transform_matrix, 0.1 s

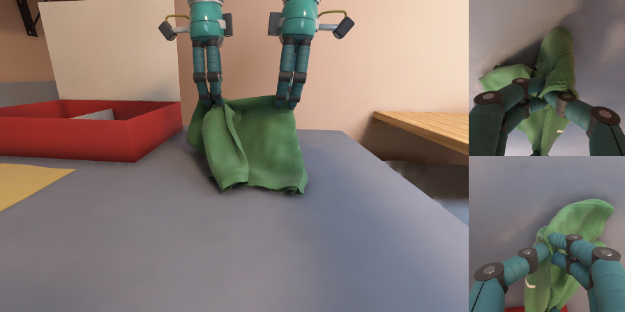R 584 -26 921, -3 7 -100, -100 0 3, 0, tips 0 -6 143, 12 9 145, -12 9 145. L 585 106 921, 0 -6 -100, 100 0 0, 0, tips 0 6 142, 12 -8 145, -12 -7 144. Base. Head 8 22. Camera 190 13 966, 92 13 -37, 14 -99 0
right matrix: 0.002 -1.000 -0.027 0.584 -0.997 -0.004 0.071 -0.026 -0.071 0.027 -0.997 0.921; gripper: 0.000; thumb: 0.000 -0.006 0.143; index: 0.012 0.009 0.145; middle: -0.012 0.009 0.145
left matrix: -0.005 1.000 -0.003 0.585 0.998 0.005 -0.059 0.106 -0.059 -0.003 -0.998 0.921; gripper: 0.000; thumb: 0.000 0.006 0.142; index: 0.012 -0.008 0.145; middle: -0.012 -0.007 0.144
base: 0.000 0.000 0.000
head: 0.138 0.384

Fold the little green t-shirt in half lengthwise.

right matrix: -0.006 -1.000 -0.017 0.581 -0.998 0.005 0.064 -0.027 -0.064 0.017 -0.998 0.940; thumb: 0.000 0.010 0.134; index: 0.012 -0.006 0.138; middle: -0.012 -0.004 0.139
left matrix: -0.004 1.000 0.004 0.583 0.999 0.005 -0.050 0.107 -0.050 0.004 -0.999 0.940; thumb: 0.000 -0.009 0.134; index: 0.012 0.005 0.139; middle: -0.012 0.006 0.138
